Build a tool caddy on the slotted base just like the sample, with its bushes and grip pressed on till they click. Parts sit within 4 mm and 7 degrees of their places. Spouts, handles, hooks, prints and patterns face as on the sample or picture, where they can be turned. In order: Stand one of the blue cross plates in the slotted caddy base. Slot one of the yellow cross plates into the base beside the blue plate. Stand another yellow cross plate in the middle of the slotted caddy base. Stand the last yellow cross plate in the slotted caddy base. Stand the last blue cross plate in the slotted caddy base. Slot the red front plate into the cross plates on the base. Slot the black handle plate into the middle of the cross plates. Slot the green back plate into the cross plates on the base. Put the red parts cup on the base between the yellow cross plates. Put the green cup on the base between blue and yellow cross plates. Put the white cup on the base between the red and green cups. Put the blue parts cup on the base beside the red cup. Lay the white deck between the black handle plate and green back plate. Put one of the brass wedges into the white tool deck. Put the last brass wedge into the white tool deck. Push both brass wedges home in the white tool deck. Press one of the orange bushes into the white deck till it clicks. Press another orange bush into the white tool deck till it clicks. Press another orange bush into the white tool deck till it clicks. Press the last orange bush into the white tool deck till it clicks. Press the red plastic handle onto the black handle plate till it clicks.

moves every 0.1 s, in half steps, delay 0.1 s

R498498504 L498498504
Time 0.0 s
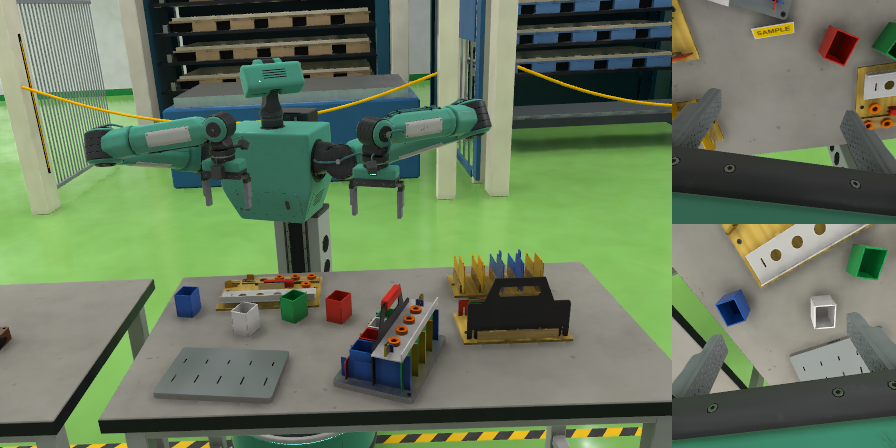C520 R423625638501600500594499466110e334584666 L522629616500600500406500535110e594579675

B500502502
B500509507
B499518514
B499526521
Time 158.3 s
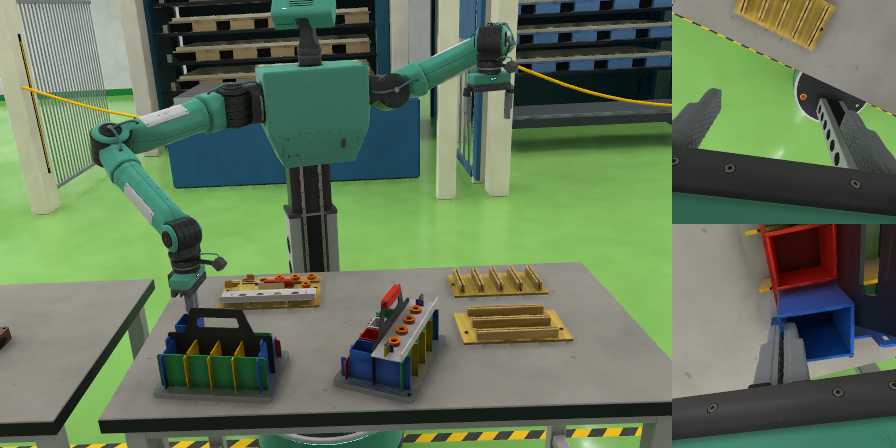C520 R407677571500600496486497401002e351578636 L605582673500600500403500477110e633533762

R498542502
R500538502
R500528502
R498512502
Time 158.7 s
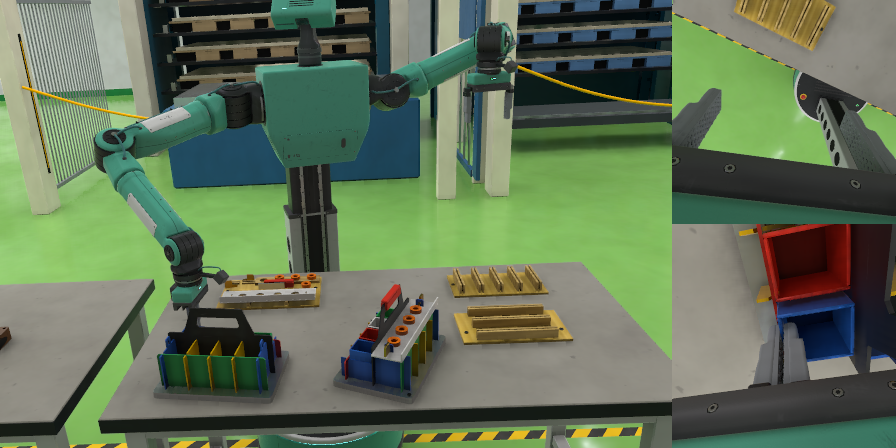C520 R407684571500600497486497401002e354582634 L605582673500600500403500478110e633533762

R498502502
hold
hold
R500498502500500500513
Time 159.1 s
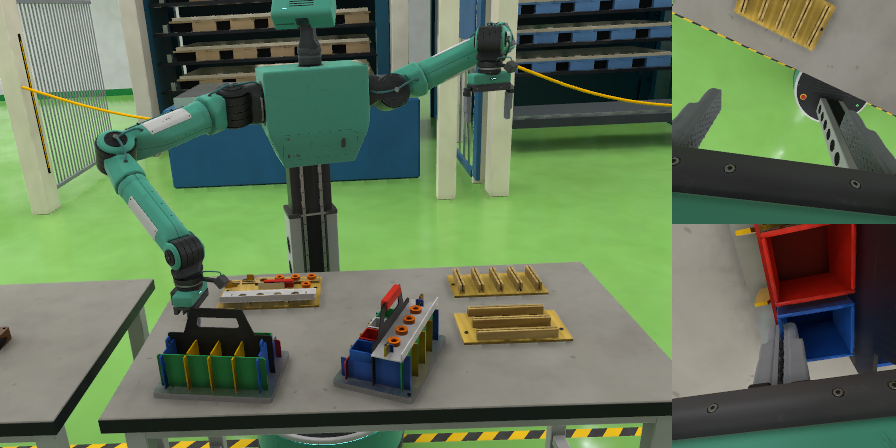C520 R407685571500600496486496401002e354582634 L605582673500600500403500477110e633533762

hold
hold
hold
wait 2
R498480502
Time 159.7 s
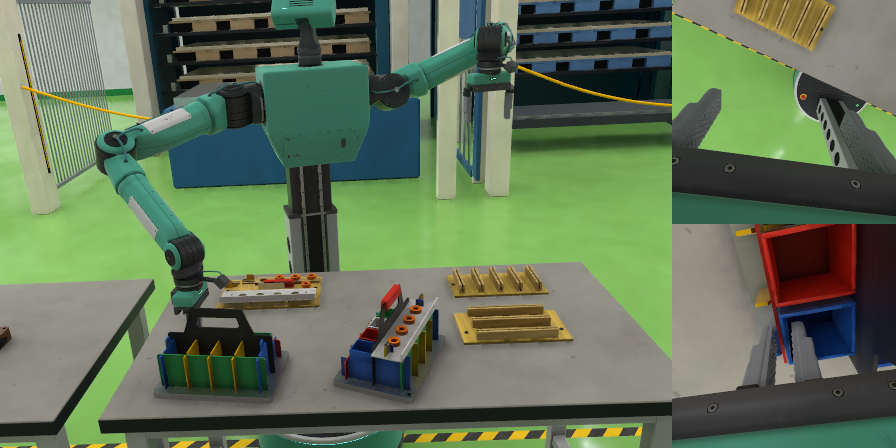C520 R407685572500600496486497401015e354582634 L605582673500600500403500477110e633533762

R501462504
R511458516
R522462533500498500500
R539470554500496500500e494482503
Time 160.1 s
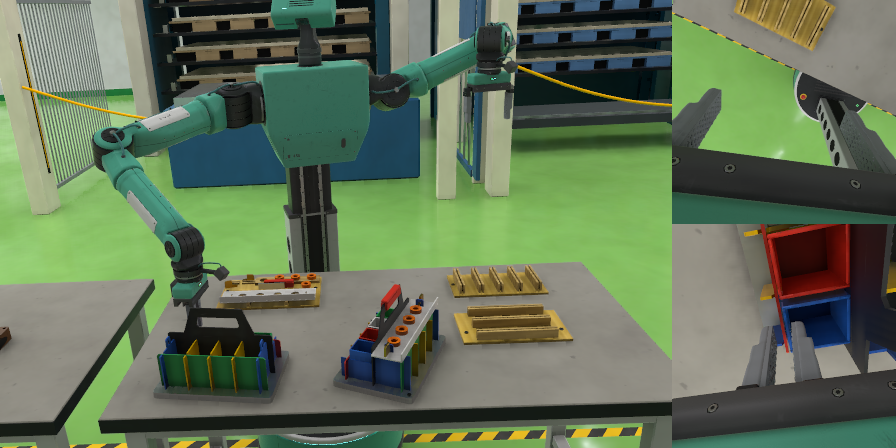C520 R409677575500600496486496401015e351579636 L605582673500600500403500477110e633533762

R554480572
R562490579502496502500
R562498583502494502509
R562502583
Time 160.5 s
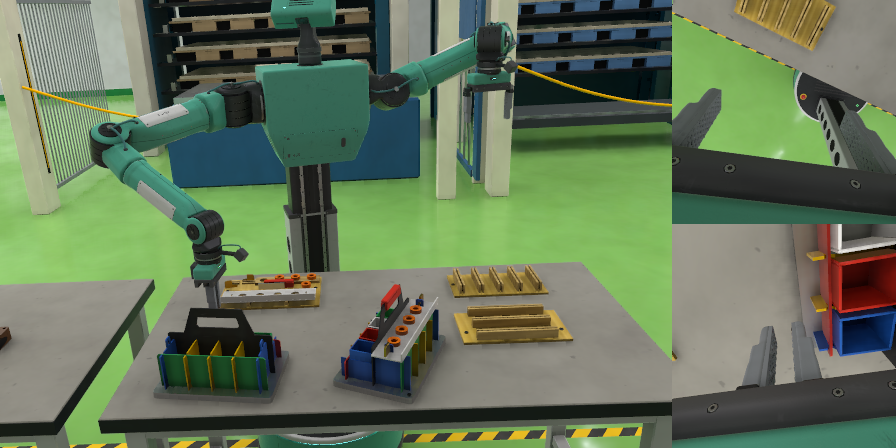C520 R421675589500600497489497401018e351578636 L605582673500600500403500478110e633532762

R562506583502496500500
R562508583502494500500
R562510583e529516477
R562514581500496500500e532520474
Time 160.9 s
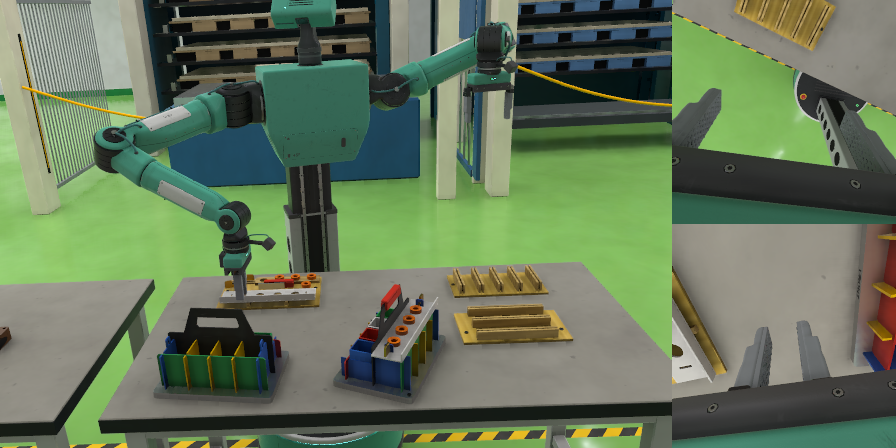C520 R435677608500600498493498400024e355581633 L605582673500600500403500477110e633532762

R562516581500494500500e540524471
R560518581502496500500
R557518578502496500500
R552520571
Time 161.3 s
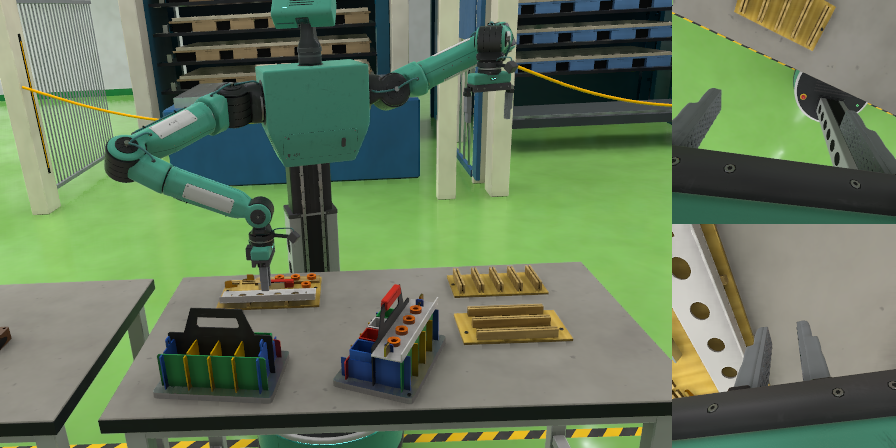C520 R451681628500600498496498400024e365588627 L605582673500600500403500477110e633532762

R542520558500496500500
R529520542
R516516526
R508508511
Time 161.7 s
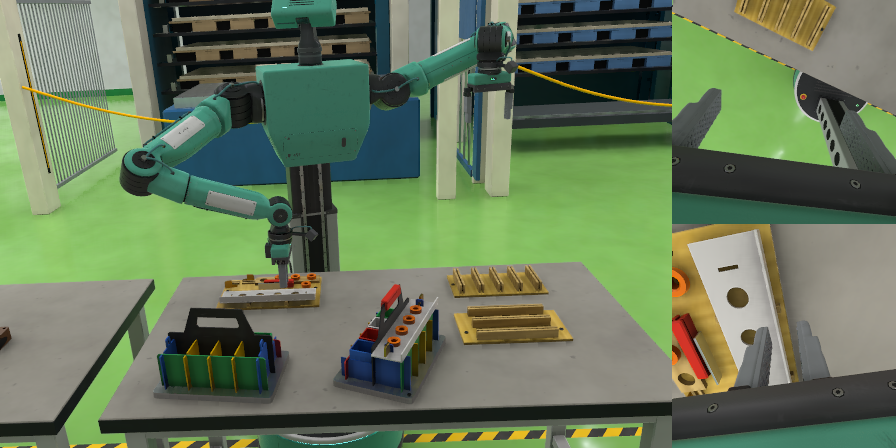C520 R458685637500600499498499400024e373595624 L605582673500600500403500478110e633532762

R501502504
hold
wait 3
R496498501
hold
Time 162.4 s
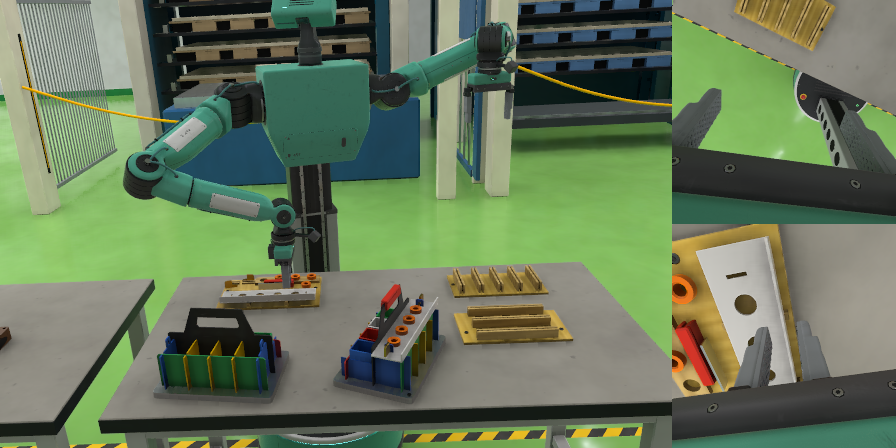C520 R458686637500600499498499400024e373595624 L605582673500600500403500477110e633532762

hold
hold
R500516502502500498500
R501532504
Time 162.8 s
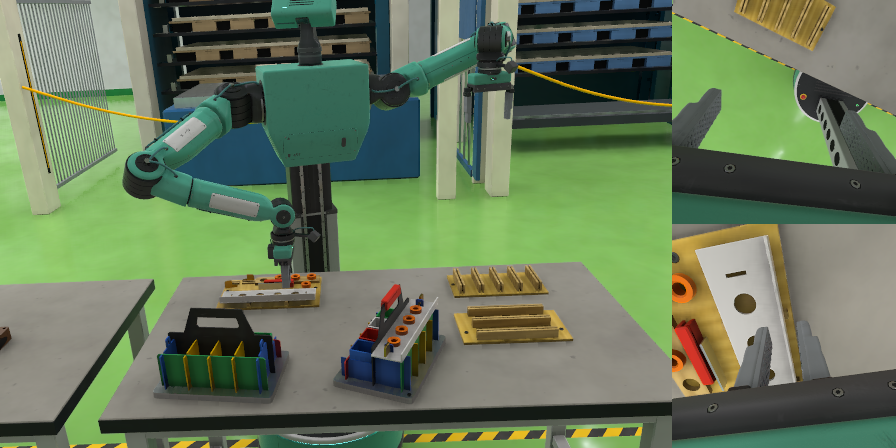C520 R458687637500600499498499400024e373596624 L605582673500600500403500477110e633532762

R501538504
R502536502
R500530502e512512498
R498524502
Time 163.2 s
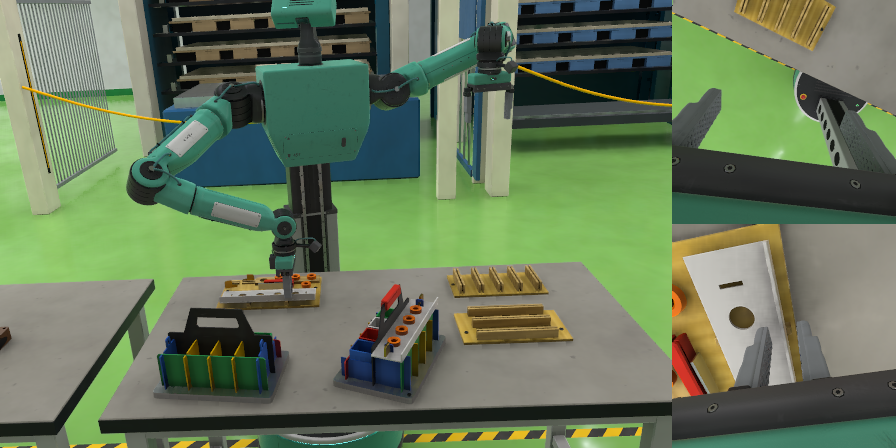C520 R459695638501600500498500400024e375600625 L605582673500600500403500477110e633532762

hold
hold
hold
R498500500500500500476
hold
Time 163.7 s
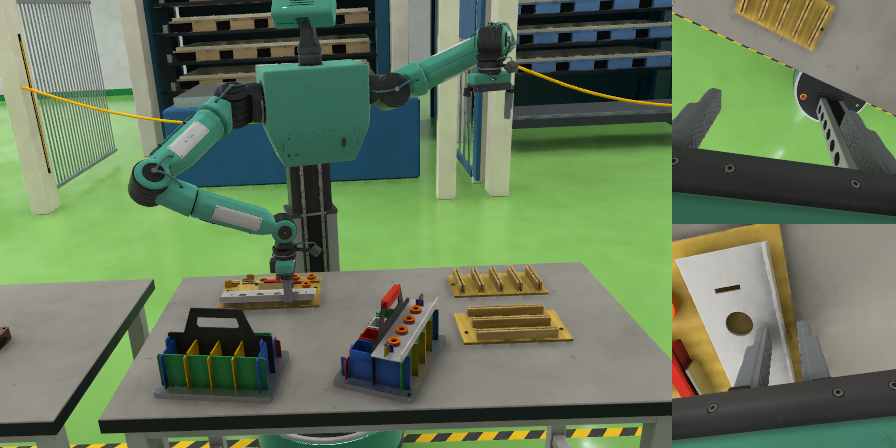C520 R459697638501600499498499400021e376601625 L605582673500600500403500477110e633532762

hold
R498498502
hold
hold
R498478502
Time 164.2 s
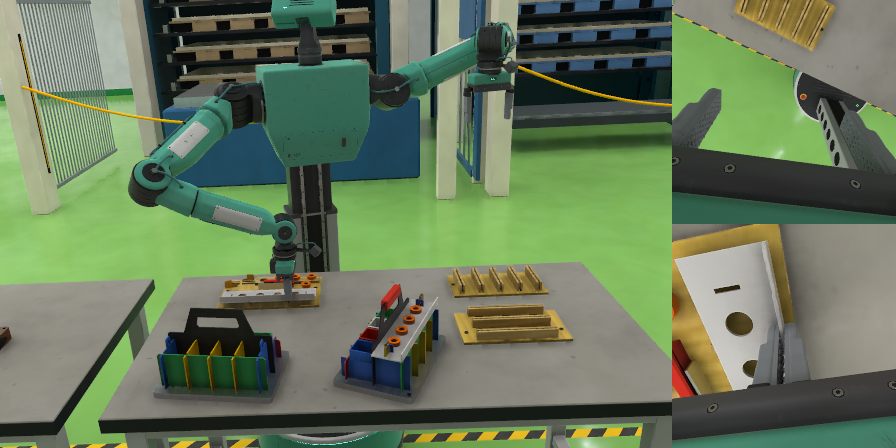C520 R459697638500600500498500400003e376601625 L605582673500600500403500477110e633532762

R498454498
R493434481
R490422463502502502500
R487422443e481442493
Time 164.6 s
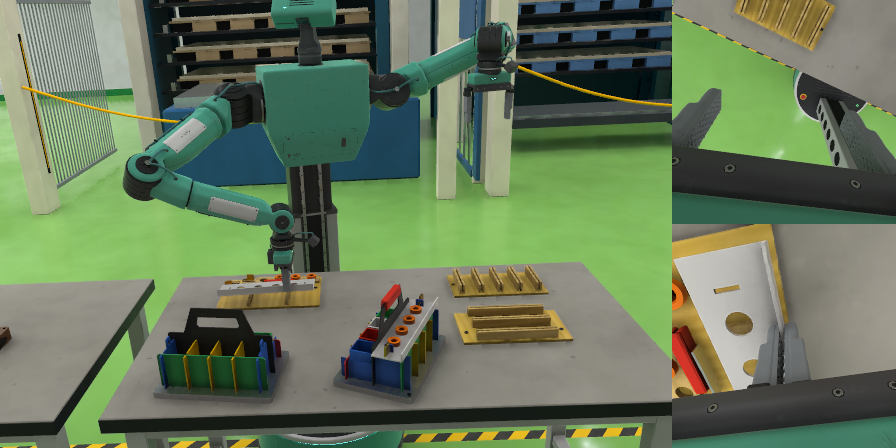C520 R457682632501600500497500400003e371594625 L605582673500600500403500478110e633532762

R484430430500502502500e481444495
R483436420e484452499
R480442416500504502500e488454498
R480448412
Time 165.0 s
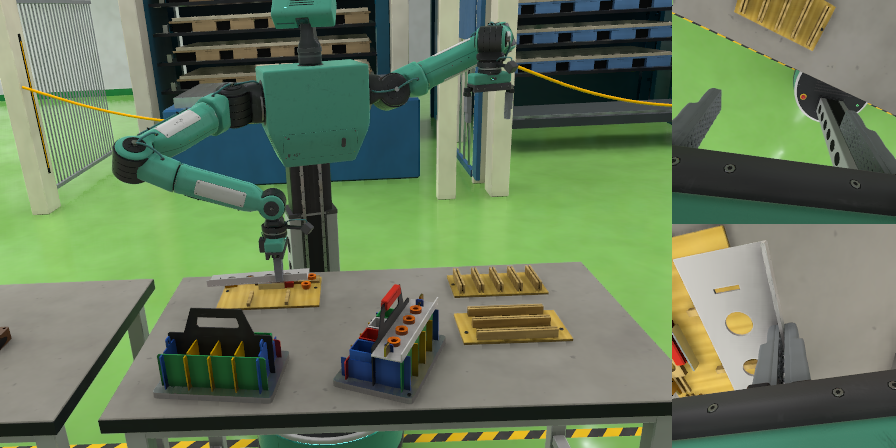C520 R454671616501600500495500400003e367582624 L605582673500600500403500477110e633532762

R481450410500504500500
R481454410
R479458408500504502500
R481460408500504502500
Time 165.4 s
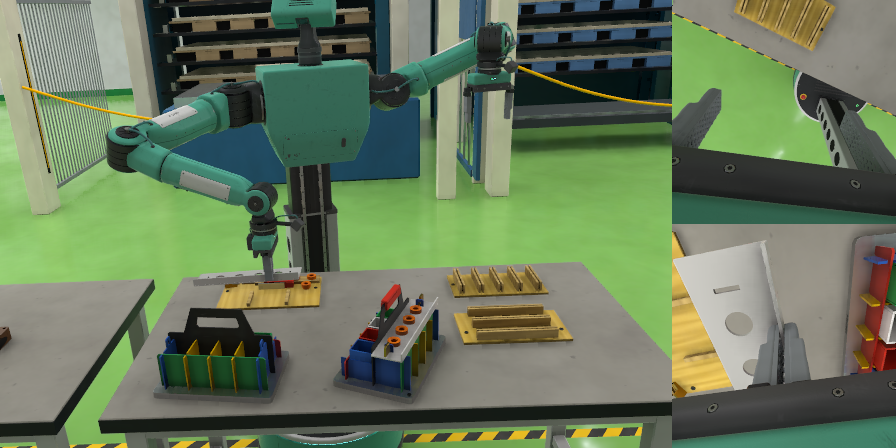C520 R450661595502600500493500400003e365577624 L605582673500600500403500477110e633533762

R481462406500504502500e516480487
R481466406e522480484
R480468404500504502500
R480472404
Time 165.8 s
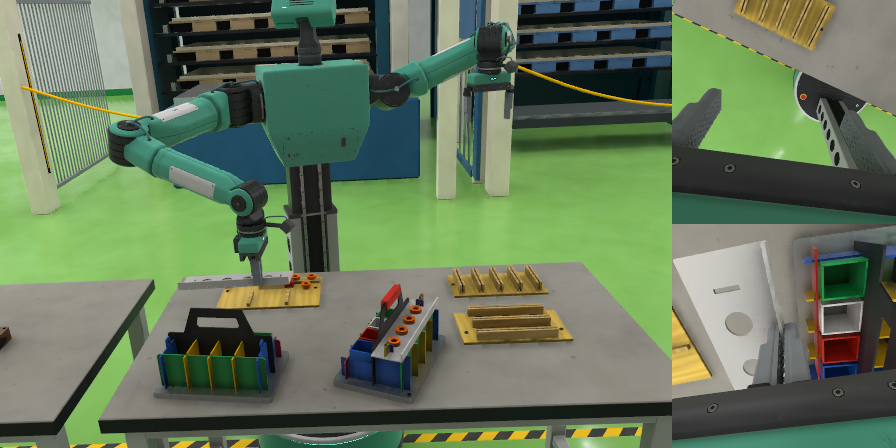C520 R446653570501600500490500401003e369573622 L605582673500600500403500478110e633532762

R478476404498504502500
R480480404498504502500
R480486402500504502500
R480496402500504500500
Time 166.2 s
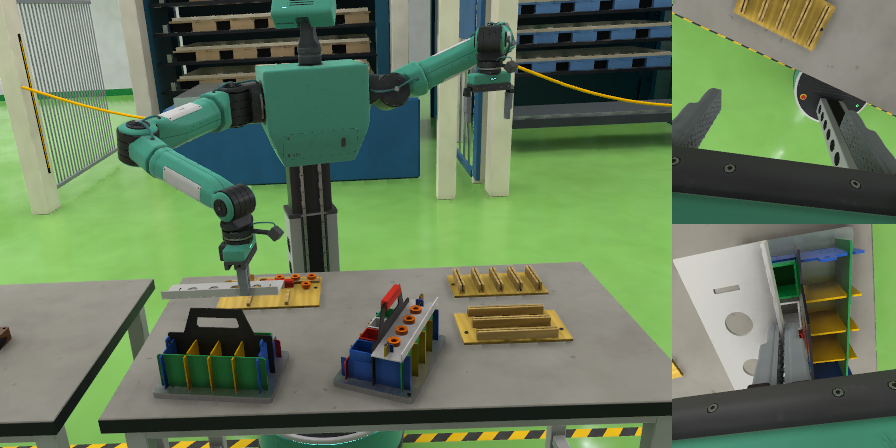C520 R442651551501600500488500401003e378573617 L605582673500600500403500478110e633533762

R481506408500504500500
R484520426
R489532445498502502500
R493546471
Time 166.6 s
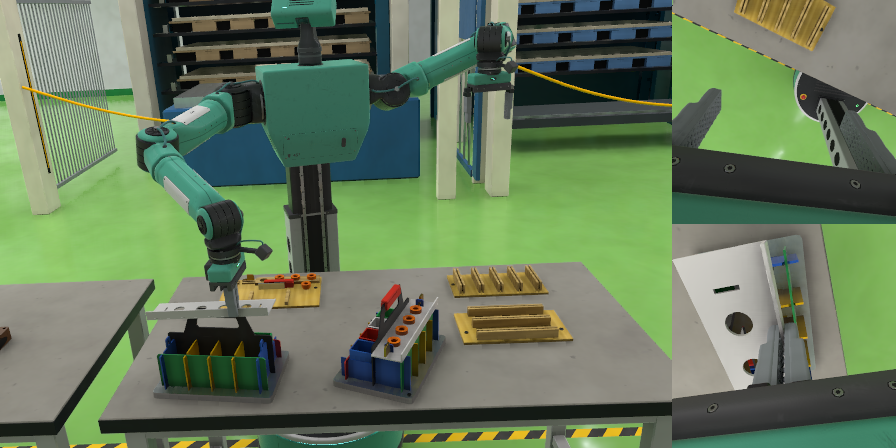C520 R439655533502600500486501401003e391578612 L605582673500600500403500478110e633533762

R496554490
R496548501
R497532505
R497514505
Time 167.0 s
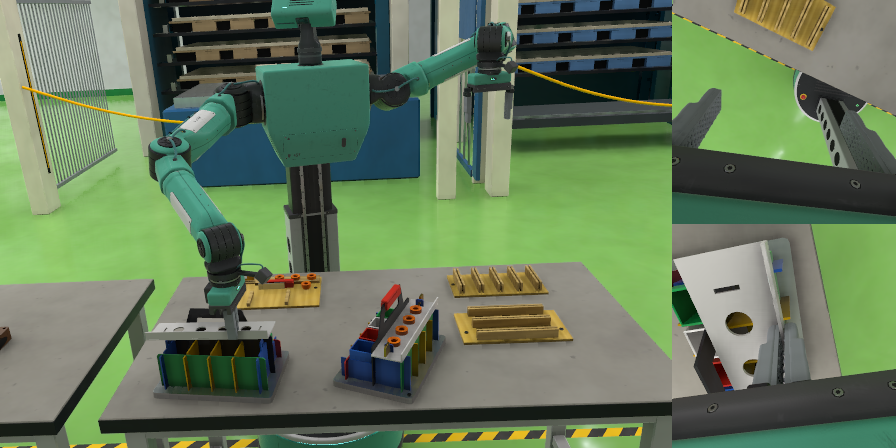C520 R438666532502600499486500401003e395584612 L605582673500600500403500478110e633533762

hold
hold
hold
R499494504503500504500
R499496504
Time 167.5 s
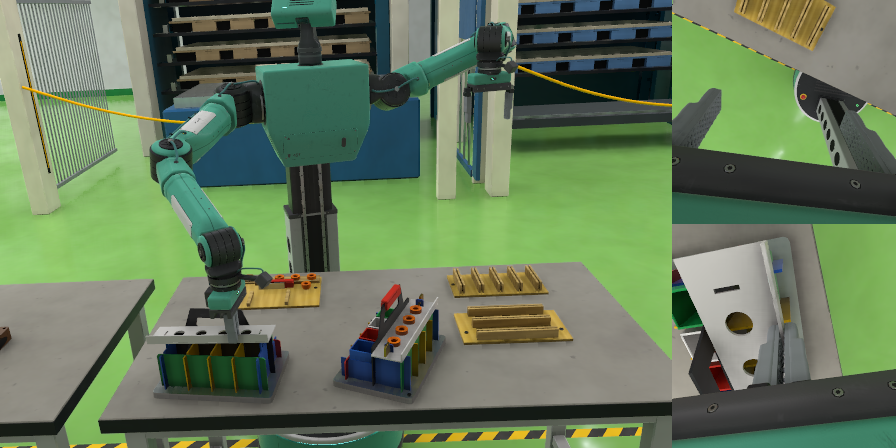C520 R438666532502600499486500401003e396584612 L605582673500600500403500478110e633533762

R499504506501500506500
R497514509501500508500
R498516511501500508500
R497512509501502508500
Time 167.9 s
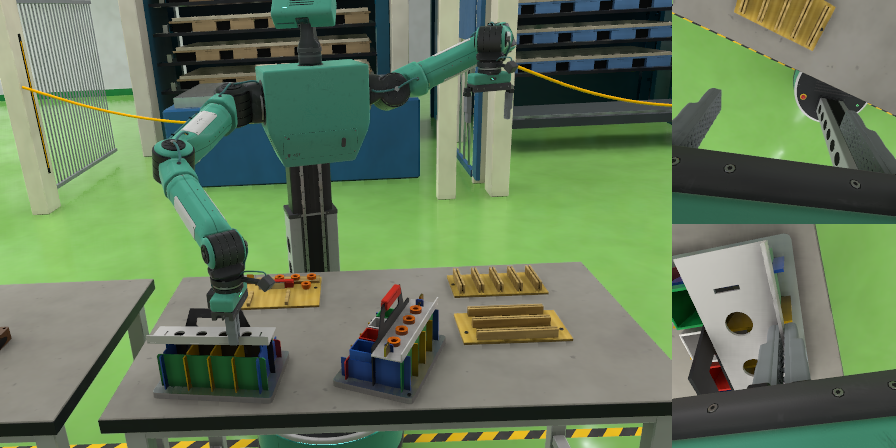C520 R438669532498600500486500401003e398586612 L605582673500600500403500477110e633533762

R497506507
hold
hold
hold
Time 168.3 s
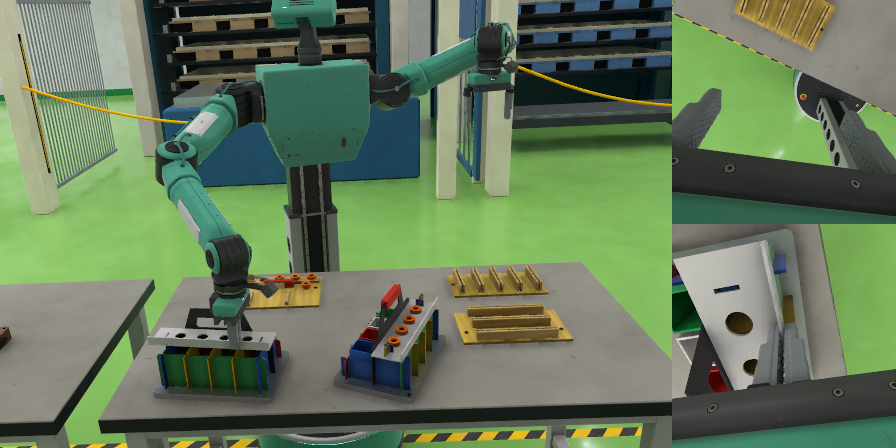C520 R438671533496600500485500401003e398586612 L605582673500600500403500478110e633533762

hold
hold
R499494504
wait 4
R496496503502500500500
hold
hold
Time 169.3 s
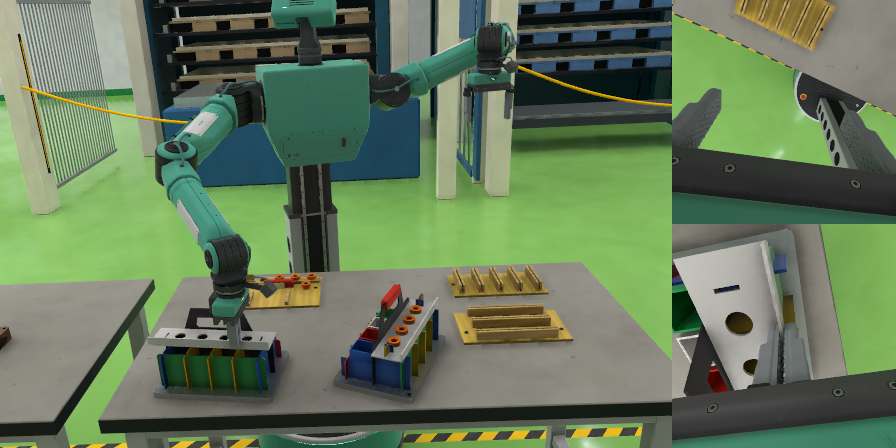C520 R438671533497600501485500401003e398586612 L605582673500600500403500478110e633533762

hold
R499498504
R499502504
R498504502
R498502502
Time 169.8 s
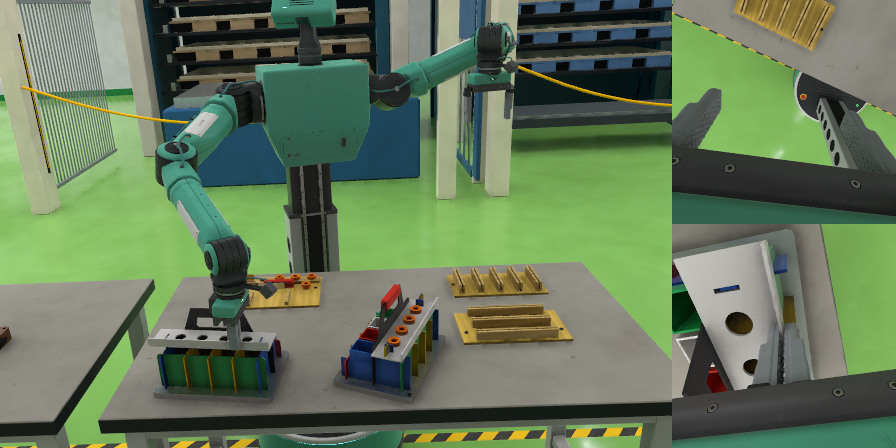C520 R438672533497600501485500401003e399587612 L605582673500600500403500478110e633533762

hold
hold
hold
R499504504
R499512504498500502500
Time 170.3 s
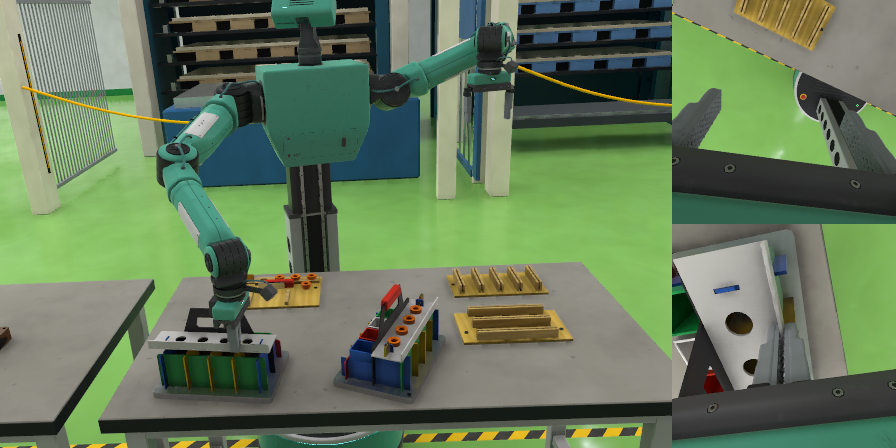C520 R438673533497600501485500401003e399588612 L605582673500600500403500478110e633533762

R498516502
R496512503
R497506505500498502500
hold
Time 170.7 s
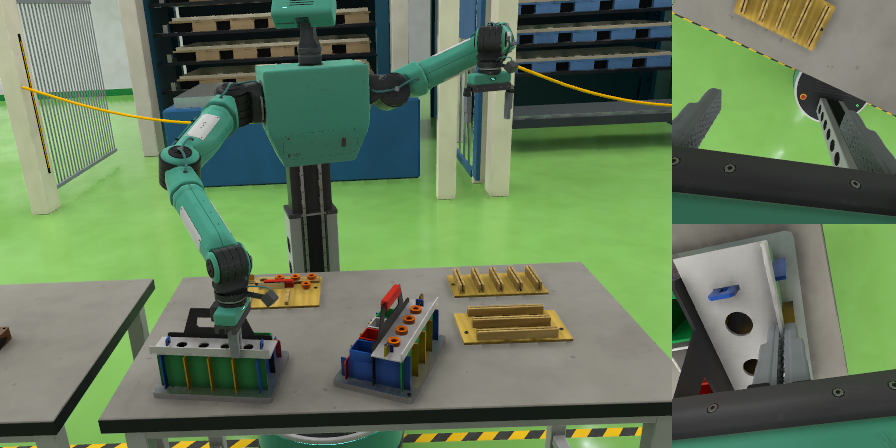C520 R438677533496600500485499401003e400589612 L605582673500600500403500478110e633533762

hold
hold
R498502502500500498512
hold
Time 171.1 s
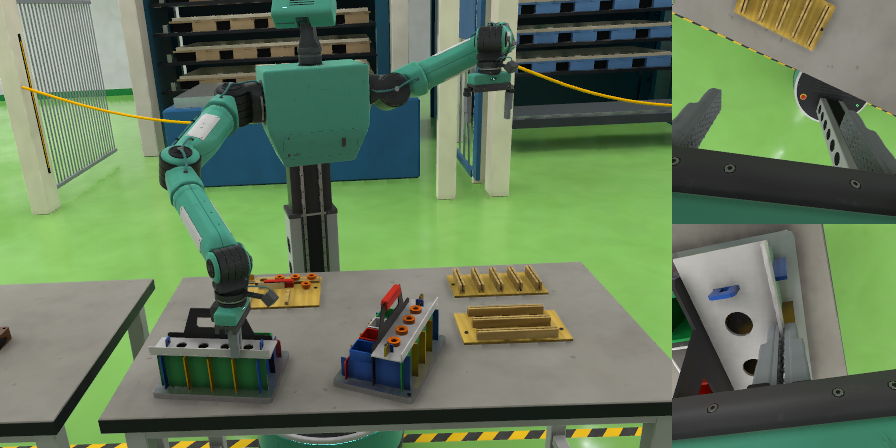C520 R438677533497600499486499401009e400589612 L605582673500600500403500478110e633533762

hold
hold
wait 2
R496480503
R496458503
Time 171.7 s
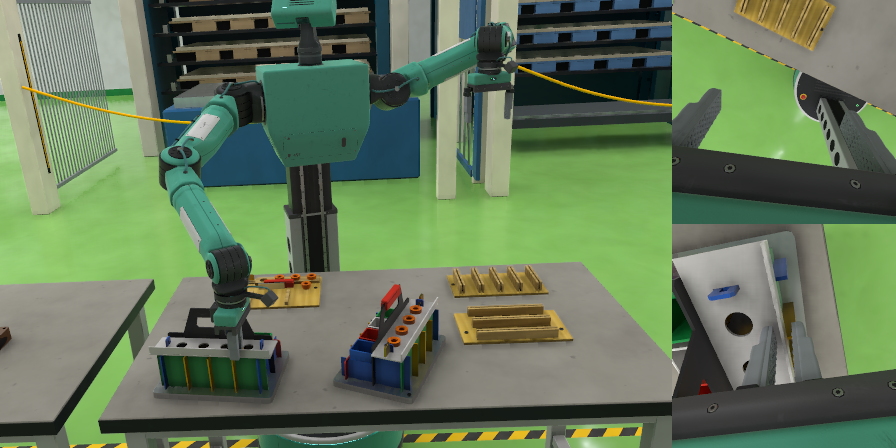C520 R438677533497600500486499401015e399589612 L605582673500600500403500477110e633533762

R498432502
R499416506e481450495
R497414505e481450497
R499428504500500500500
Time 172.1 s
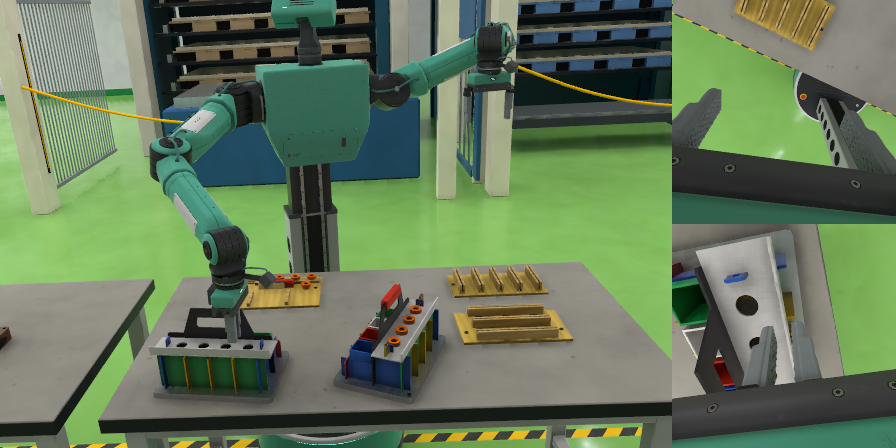C520 R438661533497600499486499401015e393579612 L605582673500600500403500478110e633533762

R498450502
R498466502
R498482502
hold
